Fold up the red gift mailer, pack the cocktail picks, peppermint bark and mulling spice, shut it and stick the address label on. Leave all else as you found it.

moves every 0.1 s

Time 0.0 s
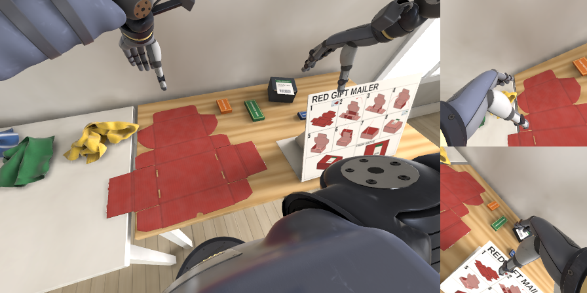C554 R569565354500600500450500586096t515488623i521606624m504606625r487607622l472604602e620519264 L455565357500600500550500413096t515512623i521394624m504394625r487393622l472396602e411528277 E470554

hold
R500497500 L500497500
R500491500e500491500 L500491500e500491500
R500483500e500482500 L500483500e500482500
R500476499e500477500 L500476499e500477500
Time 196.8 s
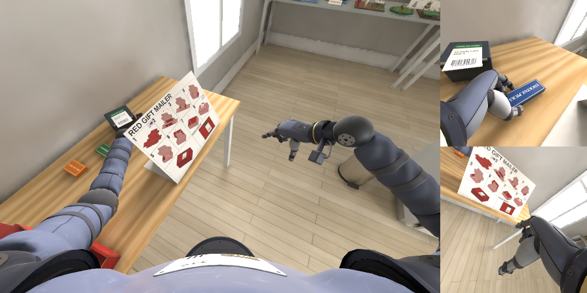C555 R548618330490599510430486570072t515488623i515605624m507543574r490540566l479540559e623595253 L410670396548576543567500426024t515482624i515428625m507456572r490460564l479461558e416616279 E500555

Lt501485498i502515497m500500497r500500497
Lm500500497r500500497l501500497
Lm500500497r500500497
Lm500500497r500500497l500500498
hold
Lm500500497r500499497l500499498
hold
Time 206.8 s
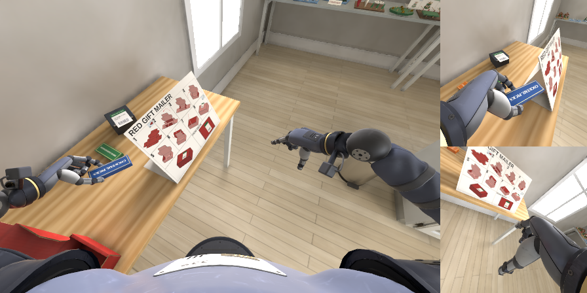C555 R555619323491599511437485576072t515488623i515605624m507543574r490540566l479540559e629588243 L405619307559578522536500407024t515481625i516428625m507455563r490457556l478458551e393605196 E500555

R509501492500503500500 L542479510500518495500
R508501491499503500500 L546478515500518495500
R508501491499503500500 L546477515501518496500
R509501491500503500500 L546477515501518496500
R509501491500503500500 L546478515501517495500
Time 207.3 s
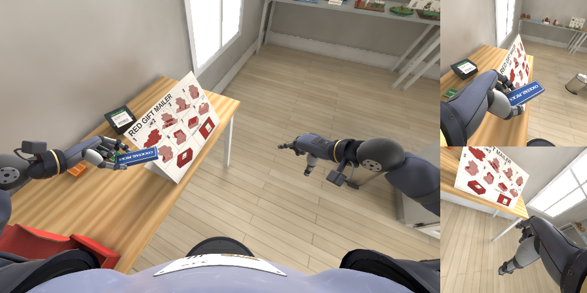C555 R559620318491599511441486580072t515488623i515605624m507543574r490540566l479540559e633580236 L430607313569573501503499400024t515481625i516428625m507455563r490457556l478458551e380601213 E500555

R507501492500503500500 L540481513501514495500
R505500494 L531485510501511496500
R503500496500501499500 L517491506500507498500
R501500498
hold
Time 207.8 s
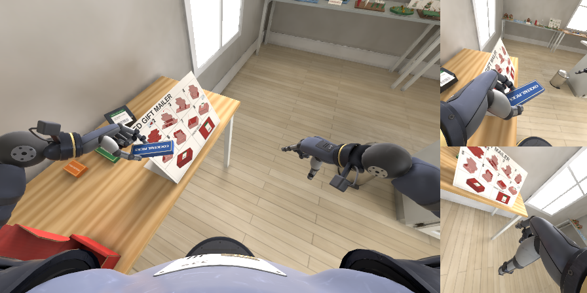C555 R561620316492599512443486581072t515488623i515605624m507543574r490540566l479540559e633576232 L441601316571570491489499401024t515481625i516428625m507455563r490457556l478458551e374598227 E500555

hold
hold
hold
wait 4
B500500501
B500500506
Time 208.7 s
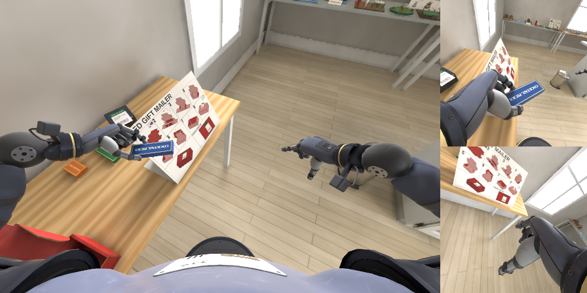C555 R561620316492599512443486581072t515488623i515605624m507543574r490540566l479540559e633576232 L441601316571570492489500401024t515481625i516428625m507455563r490457556l478458551e374598227 E500555

B500500513
B500500520
B500500527
B500500534
B500500541
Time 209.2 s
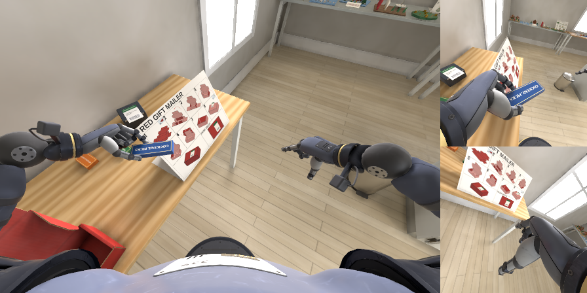C555 R561620316492599512443486581072t515488623i515605624m507543574r490540566l479540559e633576232 L441601316571570492489500401024t515481625i516428625m507455563r490457556l478458551e374598227 E500555

R499500500 L499500499 B499500546
B499500552
B500500558
B500500563
L500500500500499500500 B500500568
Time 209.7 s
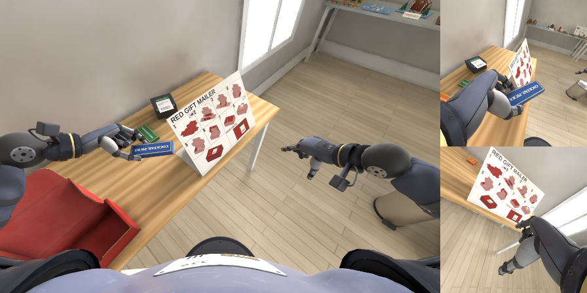C555 R561620316492599511443486581072t515488623i515605624m507543574r490540566l479540559e633577232 L441601316571570492489500401024t515481625i516428625m507455563r490457556l478458551e374598227 E500555

R500500501 B499500572
B500500576
L499499500 B500500579
B500500581
B499500584
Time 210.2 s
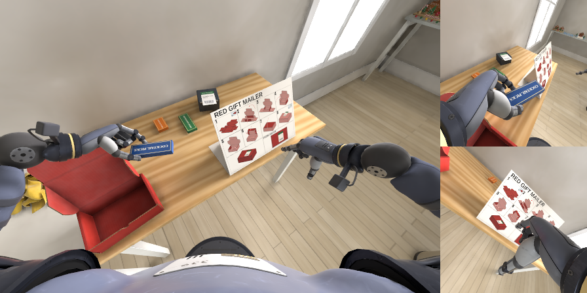C555 R561620316492599511443486581072t515488623i515605624m507543574r490540566l479540559e633577232 L440601316571570493490500401024t515481625i516428625m507455563r490457556l478458551e375598226 E500555

L500500499 B499500585
R499499499 B499500587
B500500587
B500500587
B500500586
